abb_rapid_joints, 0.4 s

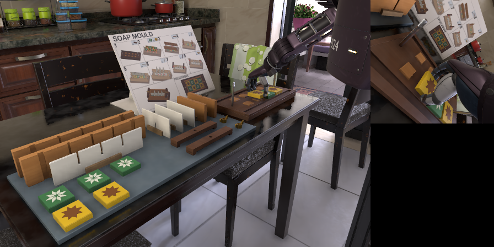R joints 91 131 -133 111 17 -33 63, 128 -570 817, -14 -20 -97, 78 -63 2, 49, tips 13 9 104, 17 71 106, 3 70 105, -11 63 102, -23 66 92. Torso joints 673. Base. Camera 349 471 1166, 4 -91 -42, -100 -4 -1
MoveAbsJ [91.2,131.1,-132.6,110.7,16.9,-32.5,63.3], vmax, fine, tool0;
g_MoveTo 48.6;
Set_thumb [13.4,9.0,104.4];
Set_index [17.2,70.5,105.6];
Set_middle [3.4,69.9,105.2];
Set_ring [-10.6,63.3,102.2];
Set_little [-23.2,66.5,91.7];
Set_torso [673.0];
Set_base [0.0,0.0,0.0];

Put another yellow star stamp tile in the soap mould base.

MoveAbsJ [95.2,131.5,-136.2,109.7,13.1,-33.8,63.7], vmax, fine, tool0;
g_MoveTo 32.4;
Set_thumb [14.4,43.6,96.3];
Set_index [17.0,50.8,102.5];
Set_middle [3.2,56.7,103.2];
Set_ring [-10.5,58.9,101.2];
Set_little [-23.2,64.5,91.7];
Set_base [0.1,0.1,0.0];
